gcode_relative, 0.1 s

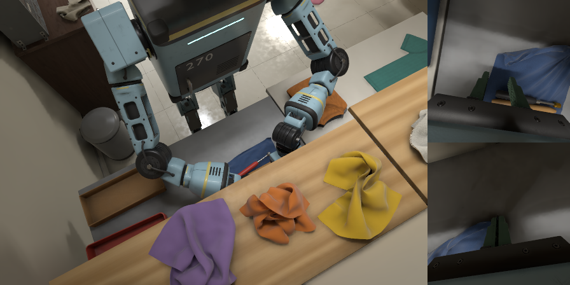R 575 -100 23, 43 -1 -90, 0 -100 1, 2. L 472 93 56, 34 0 -94, -2 -100 0, 40. Base. Camera 610 -234 1045, -35 13 -93, 47 88 -6

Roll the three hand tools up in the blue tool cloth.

T1 G91 G1 X0.0 Y0.0 Z0.0 A0.0 B0.0 C0.0 S3.6
T2 G91 G1 X1.9 Y-1.1 Z-0.8
